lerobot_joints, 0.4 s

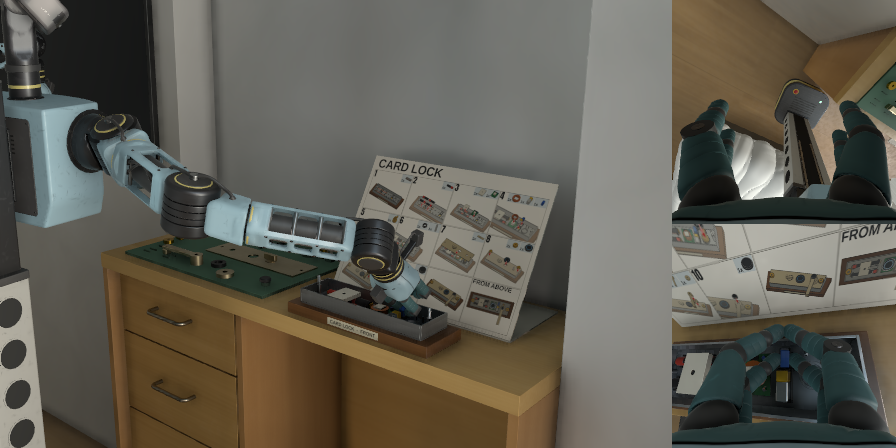R joints 116 118 -118 58 -51 63 -151, 280 -738 60, 73 8 -68, -11 -97 -23, 0, tips 19 -6 131, 19 7 131, -19 12 131, -19 -10 131. L joints 131 86 -98 134 -64 111 -15, 298 300 257, 0 0 -100, 39 -92 0, 112, tips 19 66 131, 19 -66 131, -19 -66 131, -19 66 131. Torso joints 652. Base. Camera -998 -1408 613, 81 52 -27, 54 -84 0
{"right_j1.pos": 115.9, "right_j2.pos": 118.1, "right_j3.pos": -118.1, "right_j4.pos": 57.5, "right_j5.pos": -50.6, "right_j6.pos": 63.3, "right_j7.pos": -150.8, "right_grip.pos": 0, "right_thumb_x.pos": 18.6, "right_thumb_y.pos": -6.3, "right_thumb_z.pos": 130.5, "right_index_x.pos": 18.6, "right_index_y.pos": 6.9, "right_index_z.pos": 130.5, "right_middle_x.pos": -18.6, "right_middle_y.pos": 11.9, "right_middle_z.pos": 131.4, "right_ring_x.pos": -18.6, "right_ring_y.pos": -10.4, "right_ring_z.pos": 131.4, "left_j1.pos": 131.1, "left_j2.pos": 86.1, "left_j3.pos": -98.0, "left_j4.pos": 134.1, "left_j5.pos": -64.0, "left_j6.pos": 111.1, "left_j7.pos": -14.5, "left_grip.pos": 100, "left_thumb_x.pos": 18.6, "left_thumb_y.pos": 66.1, "left_thumb_z.pos": 131.0, "left_index_x.pos": 18.6, "left_index_y.pos": -66.1, "left_index_z.pos": 131.0, "left_middle_x.pos": -18.6, "left_middle_y.pos": -66.1, "left_middle_z.pos": 131.0, "left_ring_x.pos": -18.6, "left_ring_y.pos": 66.1, "left_ring_z.pos": 131.0, "t1.pos": 651.9, "forward.pos": 0.0, "left.pos": 0.0, "turn_left.pos": 0.0}

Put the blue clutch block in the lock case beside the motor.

{"right_j1.pos": 109.3, "right_j2.pos": 119.5, "right_j3.pos": -113.8, "right_j4.pos": 68.1, "right_j5.pos": -61.2, "right_j6.pos": 56.5, "right_j7.pos": -142.7, "right_grip.pos": 0, "right_thumb_x.pos": 18.6, "right_thumb_y.pos": -3.8, "right_thumb_z.pos": 129.5, "right_index_x.pos": 18.6, "right_index_y.pos": 3.6, "right_index_z.pos": 129.4, "right_middle_x.pos": -18.6, "right_middle_y.pos": 5.8, "right_middle_z.pos": 129.3, "right_ring_x.pos": -18.6, "right_ring_y.pos": -4.7, "right_ring_z.pos": 129.4, "left_j1.pos": 131.1, "left_j2.pos": 86.1, "left_j3.pos": -98.1, "left_j4.pos": 134.1, "left_j5.pos": -64.1, "left_j6.pos": 111.0, "left_j7.pos": -14.5, "left_grip.pos": 100, "left_thumb_x.pos": 18.6, "left_thumb_y.pos": 66.1, "left_thumb_z.pos": 131.0, "left_index_x.pos": 18.6, "left_index_y.pos": -66.1, "left_index_z.pos": 131.0, "left_middle_x.pos": -18.6, "left_middle_y.pos": -66.1, "left_middle_z.pos": 131.0, "left_ring_x.pos": -18.6, "left_ring_y.pos": 66.1, "left_ring_z.pos": 131.0, "t1.pos": 652.3, "forward.pos": 0.1, "left.pos": 0.0, "turn_left.pos": 0.0}
